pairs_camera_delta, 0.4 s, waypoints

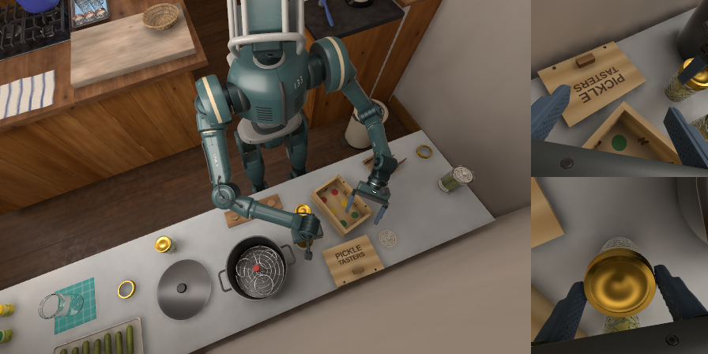R 159 250 1009, 7 42 90, -98 20 -2, 72. L 365 145 946, -29 91 29, -90 -36 23, 100. Base. Camera 1130, -7 -42 -90

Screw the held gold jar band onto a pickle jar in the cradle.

R: position x=+0 y=+1 z=+4 rotation rx=+3.3 ry=+20.5 rz=+44.3 grip=-12 | L: position x=+0 y=+0 z=+0 rotation rx=+0.2 ry=+0.6 rz=+0.8 | base forward=+0 left=+1 turn_left=+0.0
